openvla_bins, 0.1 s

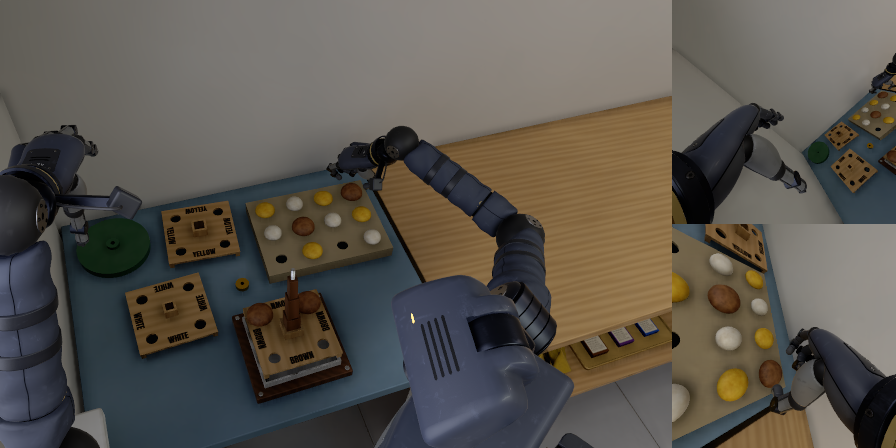R 39 -98 1541, 2 48 87, -92 -33 20, 35, tips 15 12 112, 16 81 113, 6 44 74, -10 40 65, -22 39 59. L -312 -40 796, -10 34 93, 8 94 -34, 96, tips 15 12 123, 21 -106 124, 4 -106 125, -13 -107 122, -28 -104 102. Base. Camera 1199, 7 -64 -77

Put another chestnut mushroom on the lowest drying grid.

129 128 133 128 130 130 101 128 128 128 128 128 128 128 128 128 128 128 128 128 128 128 128 128 128 128 128 128 255 128 128 128 128 128 128 128 128 128 128 128 128 128 128 128 128 128 128
